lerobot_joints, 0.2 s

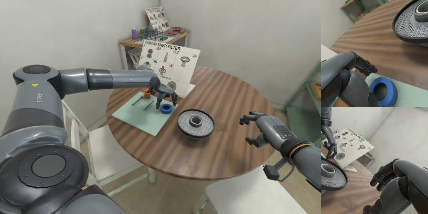R joints 59 81 -55 130 -143 32 -120, 529 -52 164, 46 31 -83, 68 48 55, 41, tips 17 18 123, 26 76 124, 6 76 124, -13 40 67. L joints 61 84 -70 101 98 -39 -8, 618 320 54, -1 0 -100, -81 58 1, 86, tips 17 5 124, 28 -95 127, 6 -100 124, -13 -40 66. Torso joints 527. Base. Head 32 41. Camera 121 45 528, 64 40 -66, 53 -85 0
{"right_j1.pos": 58.7, "right_j2.pos": 81.1, "right_j3.pos": -55.3, "right_j4.pos": 129.6, "right_j5.pos": -142.9, "right_j6.pos": 31.7, "right_j7.pos": -120.5, "right_grip.pos": 43, "right_thumb_x.pos": 16.5, "right_thumb_y.pos": 18.3, "right_thumb_z.pos": 123.1, "right_index_x.pos": 26.2, "right_index_y.pos": 75.6, "right_index_z.pos": 124.4, "right_middle_x.pos": 5.6, "right_middle_y.pos": 76.0, "right_middle_z.pos": 124.5, "right_ring_x.pos": -13.1, "right_ring_y.pos": 40.3, "right_ring_z.pos": 66.6, "left_j1.pos": 60.6, "left_j2.pos": 84.1, "left_j3.pos": -70.1, "left_j4.pos": 100.9, "left_j5.pos": 98.1, "left_j6.pos": -39.4, "left_j7.pos": -8.4, "left_grip.pos": 90, "left_thumb_x.pos": 17.2, "left_thumb_y.pos": 4.8, "left_thumb_z.pos": 123.8, "left_index_x.pos": 27.9, "left_index_y.pos": -95.0, "left_index_z.pos": 126.7, "left_middle_x.pos": 5.6, "left_middle_y.pos": -100.4, "left_middle_z.pos": 124.3, "left_ring_x.pos": -13.1, "left_ring_y.pos": -40.4, "left_ring_z.pos": 66.4, "t1.pos": 526.5, "forward.pos": 0.0, "left.pos": 0.0, "turn_left.pos": 0.0, "pan.pos": 32.2, "tilt.pos": 41.0}

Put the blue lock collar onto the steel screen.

{"right_j1.pos": 58.7, "right_j2.pos": 81.1, "right_j3.pos": -55.3, "right_j4.pos": 129.7, "right_j5.pos": -142.9, "right_j6.pos": 31.7, "right_j7.pos": -120.4, "right_grip.pos": 43, "right_thumb_x.pos": 16.6, "right_thumb_y.pos": 18.0, "right_thumb_z.pos": 123.1, "right_index_x.pos": 25.9, "right_index_y.pos": 75.9, "right_index_z.pos": 124.4, "right_middle_x.pos": 5.6, "right_middle_y.pos": 76.3, "right_middle_z.pos": 124.7, "right_ring_x.pos": -13.1, "right_ring_y.pos": 40.3, "right_ring_z.pos": 66.4, "left_j1.pos": 59.2, "left_j2.pos": 83.4, "left_j3.pos": -70.7, "left_j4.pos": 100.6, "left_j5.pos": 97.0, "left_j6.pos": -37.7, "left_j7.pos": -8.4, "left_grip.pos": 87, "left_thumb_x.pos": 17.1, "left_thumb_y.pos": 4.1, "left_thumb_z.pos": 123.8, "left_index_x.pos": 27.9, "left_index_y.pos": -97.7, "left_index_z.pos": 124.6, "left_middle_x.pos": 5.6, "left_middle_y.pos": -97.6, "left_middle_z.pos": 124.7, "left_ring_x.pos": -13.2, "left_ring_y.pos": -40.4, "left_ring_z.pos": 66.5, "t1.pos": 526.6, "forward.pos": 0.0, "left.pos": 0.0, "turn_left.pos": 0.0, "pan.pos": 32.2, "tilt.pos": 41.0}
